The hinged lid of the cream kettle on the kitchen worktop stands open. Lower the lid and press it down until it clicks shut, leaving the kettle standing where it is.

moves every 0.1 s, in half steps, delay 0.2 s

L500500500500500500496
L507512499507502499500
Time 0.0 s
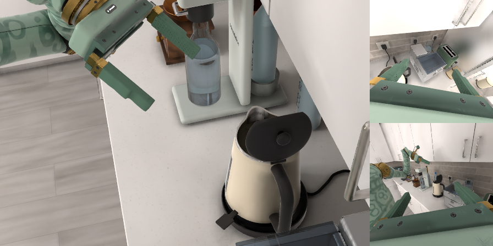C549 R432625273550506587587490451110e350669230 L489626376573549453450491414110e437656445

L518534500517504499496
L530554501526504500500
L540568501534506500497
L544572503538508499500
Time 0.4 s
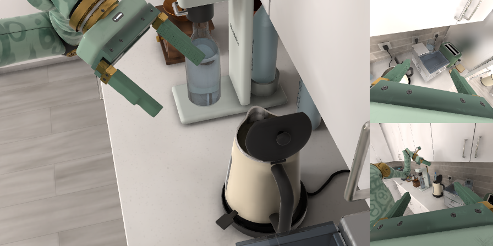C549 R432625273550506587587490451110e350669230 L493632376573553457449501414102e437658444

L545572504538508499496e504512489
L545570507538506499500e507510486
L546566509538506499496
L547564510540508498500
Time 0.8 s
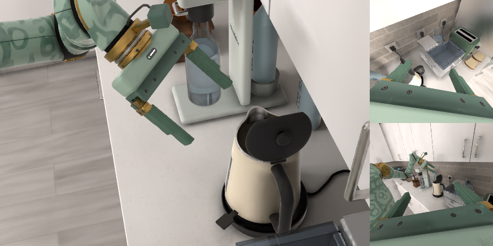C549 R433625273550506587587490451110e350669230 L503648377571564470444524421095e438660442

L549562512539508497496
L550558513537508498500e516502484
L550554513538506499497e520502481
L547550513537506498500
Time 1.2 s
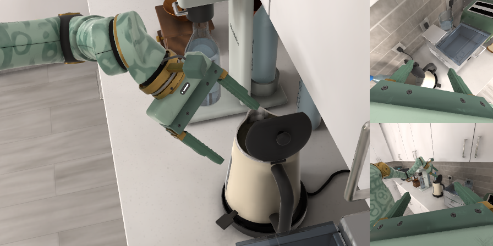C549 R433625273550506587587490451110e350669230 L513661379570569485440546434087e440659440

L546544511534506498496
L539536509530506499500
L530526509524506498500
L518516506514504499500
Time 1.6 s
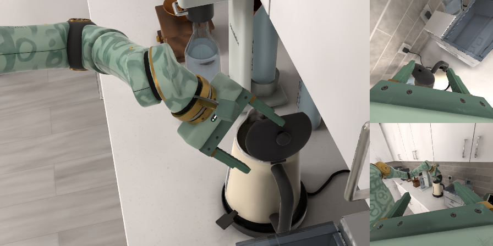C549 R433625273550506587587490451110e350669230 L523671381570571500438561450080e445660436

L507506502
hold
L500498500500500500500
hold
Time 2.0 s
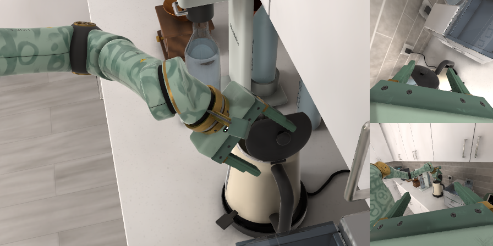C549 R433625273550506587587490451110e350669230 L525673382571571503438564455080e445660435

L500498500500500500472
L509506511507500499500
R498498501 L522518526520504499474
L527526535528506500500
L525524539528506500492e505480512
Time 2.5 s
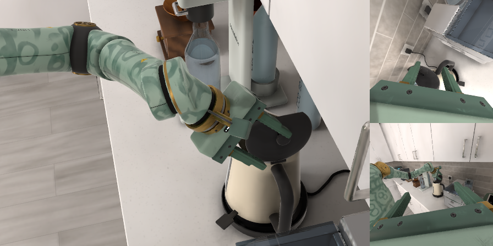C549 R432625273550506587587490451110e350669230 L527674383571570506438566458042e446659434

L518520534523504499500e504474515
L512514527517502499500e503476513
L504508515510502500500e502484509
hold
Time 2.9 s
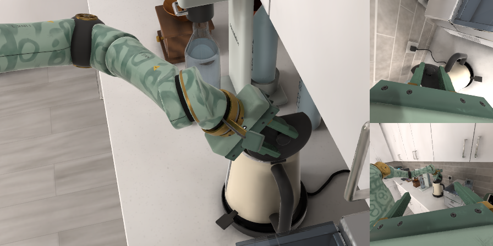C549 R433625273550506587587490451110e350669230 L532679391571568516436573474034e447655437

hold
L500498500500500500488
hold
hold
hold
